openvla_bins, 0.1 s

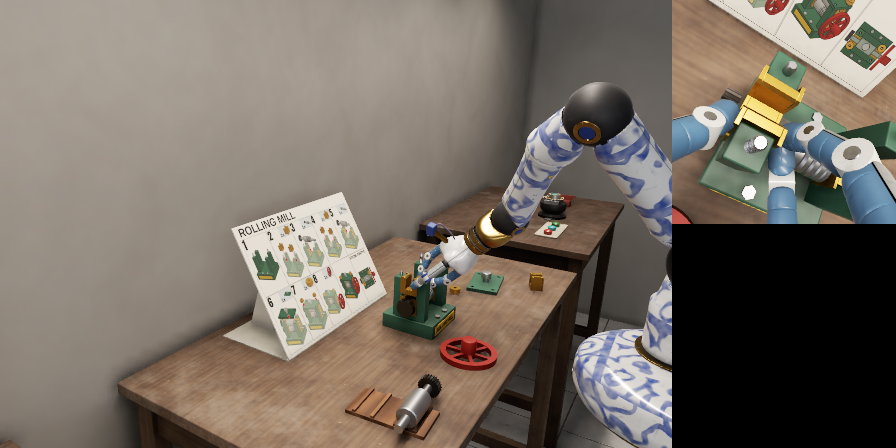R 200 126 1252, -62 55 55, 52 -23 82, 17, tips 0 -40 146, 4 2 147, -6 1 147. Base. Camera 1402, 1 -96 -28

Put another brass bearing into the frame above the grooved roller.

128 130 128 128 128 128 58 128 128 128 128 128 128 128 128 128 128 128 128
